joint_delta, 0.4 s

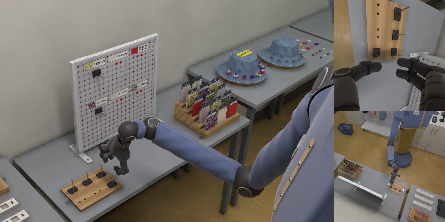R joints 17 13 3 93 -45 -86 67, 847 -379 883, 37 -18 -91, 82 -40 42, 34, tips 0 -29 159, 15 27 160, -15 27 160. Torso joints 914. Base. Camera 221 834 2076, 26 -79 -56, -94 -34 5

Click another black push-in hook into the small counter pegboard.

R568397639378454383407501t500500500i500500500m500501500 B500500500
